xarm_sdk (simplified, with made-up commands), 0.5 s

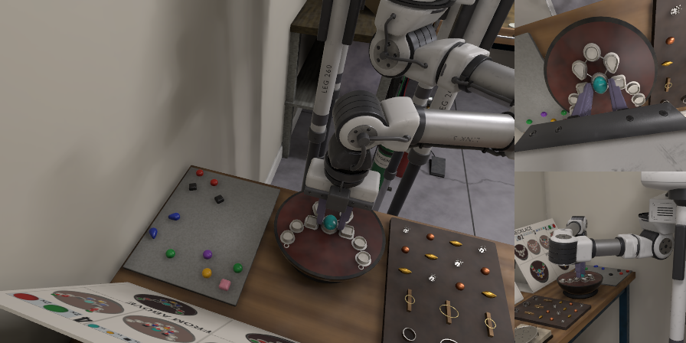R 594 -60 92, 0 0 -100, 0 100 0, 28. Camera 994 -75 590, -67 -22 -71, -32 95 1
arm.set_servo_cartesian([594.4, -60.1, 92.2, -179.9, -0.1, -180.0])
arm.set_gripper_position(220)

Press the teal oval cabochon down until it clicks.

arm.set_servo_cartesian([593.7, -77.3, 102.0, -179.8, -0.1, -180.0])
